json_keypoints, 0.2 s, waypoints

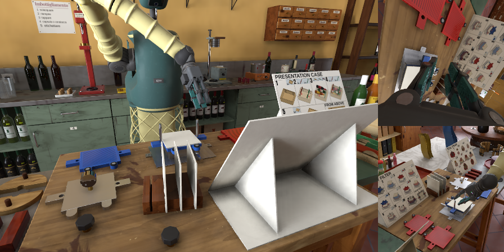R 690 122 175, 66 16 -73, 71 16 68, 29. Base. Camera 1468 -117 388, -91 22 -36, 23 97 0
{"arm": {"points": [610.6, 103.4, 262.4, 672.5, 118.6, 157.8, 707.7, 126.4, 191.3]}, "base": [0.0, 0.0, 0.000]}

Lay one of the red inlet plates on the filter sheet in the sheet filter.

{"arm": {"points": [637.8, 143.6, 253.6, 663.1, 154.3, 133.5, 712.4, 161.2, 157.2]}, "base": [-0.5, 0.0, 0.000]}
